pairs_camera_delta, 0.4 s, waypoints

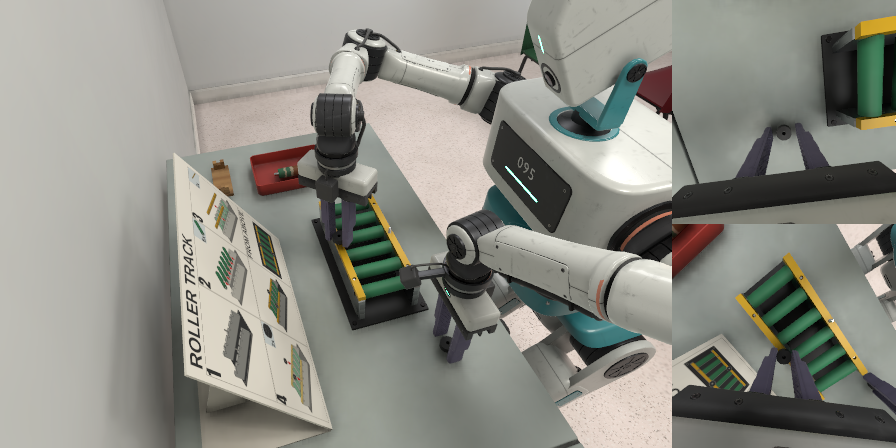R 6 22 842, 3 72 70, 87 32 -36, 25. L 191 203 758, 3 72 70, -28 -66 69, 42. Base. Camera 1495, -3 -72 -70

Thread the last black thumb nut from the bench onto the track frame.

R: position x=+0 y=+0 z=+0 grip=-25 | L: position x=+0 y=+0 z=+0 grip=-42 | base forward=+0 left=+0 turn_left=+0.0
